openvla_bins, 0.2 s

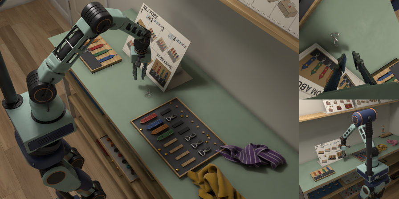R -53 -123 1901, -7 61 79, -99 6 -13, 26. Base. Camera 2211, 0 -69 -72

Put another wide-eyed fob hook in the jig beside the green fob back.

150 146 117 117 147 141 47 128 128 128
